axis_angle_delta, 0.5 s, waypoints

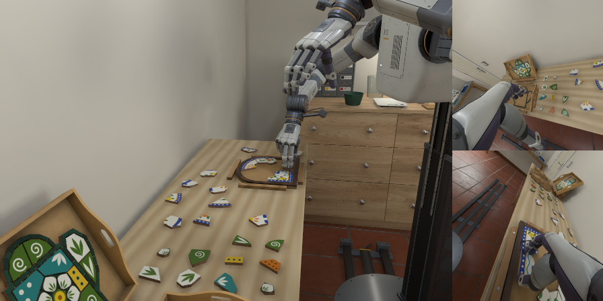R 392 -142 842, 0 0 -100, 48 88 0, 47, tips 14 16 124, 24 78 125, 6 80 125, -10 43 56, -22 41 51. L 459 337 1203, 0 0 -100, -92 -39 0, 96, tips 15 12 123, 21 -106 124, 4 -106 125, -13 -107 122, -28 -104 102. Base. Camera 668 1122 1338, -3 -94 -33, -100 4 -3

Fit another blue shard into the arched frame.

right position: 0.0 0.1 -0.9; rotation: -0.02 -0.01 -1.00 0.7; gripper: 3.2; thumb: 0.2 1.7 -0.3; index: -0.1 -0.7 -0.1; middle: 0.0 -0.9 -0.2; ring: 0.0 0.0 0.0; little: 0.1 0.0 0.0
left position: 0.0 0.0 0.0
